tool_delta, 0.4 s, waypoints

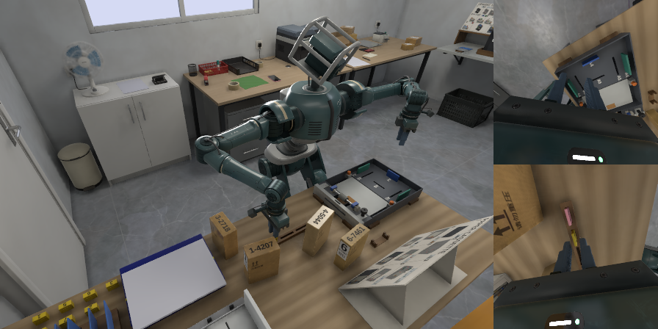R 85 819 654, 0 100 1, -50 -1 87, 17. L 691 682 1057, 1 100 0, -20 0 -98, 35. Base. Camera 1673, -1 61 79, 100 2 0

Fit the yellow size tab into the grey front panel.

R499497539500500499500 L500500500 B500500500
